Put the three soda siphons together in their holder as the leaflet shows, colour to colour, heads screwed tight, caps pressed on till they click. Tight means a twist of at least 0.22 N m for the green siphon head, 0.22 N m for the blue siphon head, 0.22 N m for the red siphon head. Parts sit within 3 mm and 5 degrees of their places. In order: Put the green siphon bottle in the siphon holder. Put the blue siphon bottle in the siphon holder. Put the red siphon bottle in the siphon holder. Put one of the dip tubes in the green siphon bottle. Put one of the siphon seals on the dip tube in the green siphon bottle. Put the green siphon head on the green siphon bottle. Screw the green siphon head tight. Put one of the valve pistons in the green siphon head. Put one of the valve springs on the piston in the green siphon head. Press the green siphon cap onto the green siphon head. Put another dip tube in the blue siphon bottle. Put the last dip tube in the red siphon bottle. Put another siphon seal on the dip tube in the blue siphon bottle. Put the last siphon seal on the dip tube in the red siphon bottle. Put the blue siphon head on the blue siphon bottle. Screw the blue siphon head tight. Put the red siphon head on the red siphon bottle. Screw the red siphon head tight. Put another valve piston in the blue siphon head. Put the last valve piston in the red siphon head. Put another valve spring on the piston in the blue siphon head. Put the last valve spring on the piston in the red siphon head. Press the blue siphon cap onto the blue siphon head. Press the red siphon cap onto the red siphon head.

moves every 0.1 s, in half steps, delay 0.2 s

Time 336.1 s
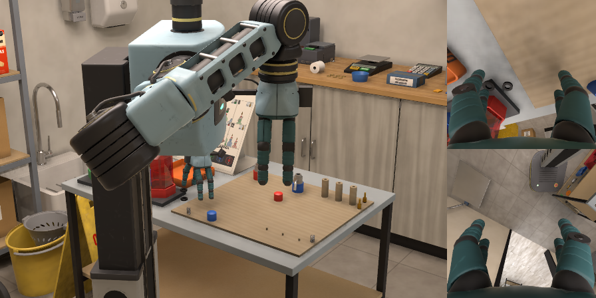C519 R520589486500600500510500600111t519434631i519566631m481566631r481434631e464569449 L476699720492600496545500411112t518565631i519435631m481436631r481565631e450618657

L495500510500506500500t500489500i500511500m500511500r500489500
L494500513502506499500t500489500i500511500m500511500r500489500
L494500513502508499500t500490500i500511500m500511500r500489500
L492502513500508500500t500489500i500511500m500511500r500489500
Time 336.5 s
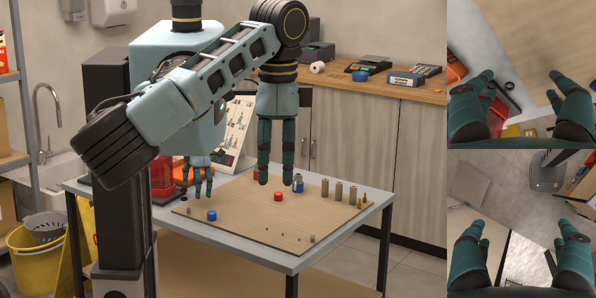C519 R520589486500600500510500600111t519434631i519566631m481566631r481434631e464569449 L475699721492600496542500409080t518548632i519451632m481451631r481549632e450617658

L492502513500508500500t500489500i500511500m500511500r500489500
L492502513500508500500t500489500i500511500m500511500r500489500
L492500513500508500500t500488500i500511500m500512500r500489500
L492500513500508500500t500495500i500507500m500506500r500490500
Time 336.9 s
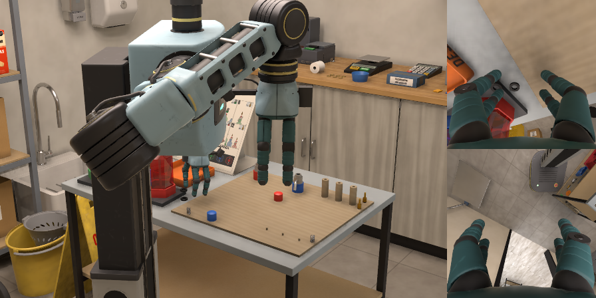C519 R520589486500600500510500600111t519434631i519566631m481566631r481434631e464569449 L474699723492600497538500407054t518534632i519464632m481464632r481537632e450617660

L492500513500508500500t500495499i500506499m500506499r500494499
L492502513502506499500t500496499i500505499m500505499r500495499
L494500513502506499500t500489497i500515496m500515496r500486496
L494500513502508499500t500497499i500505499m500505499r500494499
